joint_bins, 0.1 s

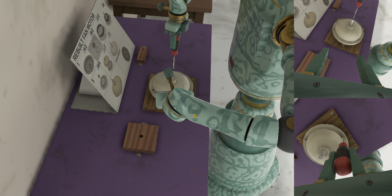R joints 85 31 -87 120 118 -113 -22, 368 -89 214, 1 0 -100, -53 -85 -1, 26. L joints 70 74 -73 107 148 -73 -51, 415 242 258, 0 -76 -64, -100 0 1, 60. Torso joints 381. Base. Camera 529 1022 1090, -3 -68 -73, -100 4 0

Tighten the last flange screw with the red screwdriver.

134 129 122 128 128 137 169 1 128 128 128 128 128 128 128 139 128 128 128 128
